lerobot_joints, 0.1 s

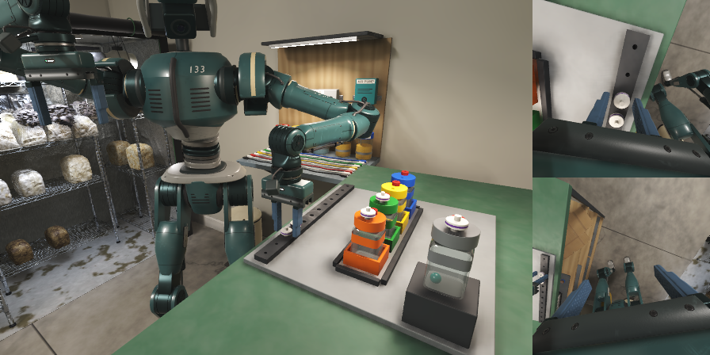R joints 114 37 -88 106 -67 100 -108, 398 -124 316, 0 0 -100, 0 -100 0, 110. L joints 37 67 -50 121 -111 90 14, 361 301 44, 1 -1 -100, -55 -83 0, 41. Torso joints 441. Base. Camera 973 294 390, -94 -6 -34, -5 100 -3
{"right_j1.pos": 114.2, "right_j2.pos": 36.6, "right_j3.pos": -88.0, "right_j4.pos": 105.7, "right_j5.pos": -66.6, "right_j6.pos": 100.0, "right_j7.pos": -108.3, "right_grip.pos": 100, "left_j1.pos": 37.0, "left_j2.pos": 67.3, "left_j3.pos": -50.0, "left_j4.pos": 121.3, "left_j5.pos": -111.1, "left_j6.pos": 89.9, "left_j7.pos": 13.5, "left_grip.pos": 37, "t1.pos": 441.0, "forward.pos": 0.0, "left.pos": 0.0, "turn_left.pos": 0.0}

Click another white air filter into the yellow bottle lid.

{"right_j1.pos": 114.2, "right_j2.pos": 36.6, "right_j3.pos": -88.0, "right_j4.pos": 105.7, "right_j5.pos": -66.6, "right_j6.pos": 100.0, "right_j7.pos": -108.3, "right_grip.pos": 100, "left_j1.pos": 36.6, "left_j2.pos": 67.1, "left_j3.pos": -50.2, "left_j4.pos": 121.1, "left_j5.pos": -111.5, "left_j6.pos": 89.5, "left_j7.pos": 13.5, "left_grip.pos": 37, "t1.pos": 441.0, "forward.pos": -0.1, "left.pos": 0.1, "turn_left.pos": 0.0}
